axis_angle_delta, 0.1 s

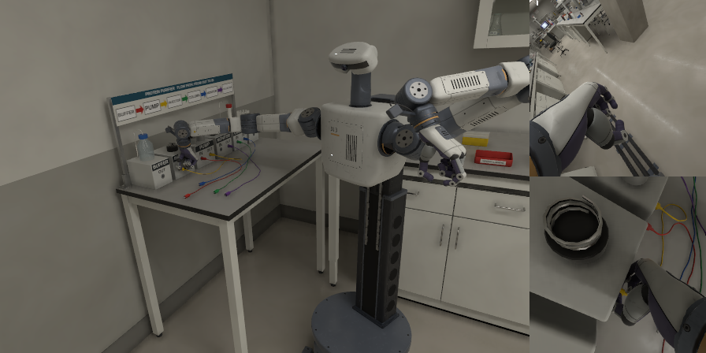R 456 -742 960, 48 -6 -88, -84 -31 -44, 1, tips 16 35 106, 19 57 108, 6 45 62, -10 43 56, -22 42 51. L 303 438 1193, 9 -1 -100, 0 -100 1, 13, tips 17 -27 107, 18 -67 108, 7 -44 74, -10 -40 66, -21 -39 60. Base. Camera 1082 827 1546, -54 -76 -37, -80 60 -6

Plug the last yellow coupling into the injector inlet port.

right position: -0.1 0.1 -0.1; rotation: 0.48 0.13 0.87 0.1; gripper: 0.5; thumb: 0.0 -0.4 0.0; index: -0.1 0.3 0.0; middle: 0.0 -0.1 0.1; ring: 0.0 -0.1 0.0; little: 0.1 0.0 0.0
left position: 0.0 0.0 0.0; gripper: 1.4; thumb: 0.0 0.0 0.0; index: 0.0 0.0 0.0; middle: 0.0 0.0 0.0; ring: 0.0 0.0 0.0; little: 0.0 0.0 0.0
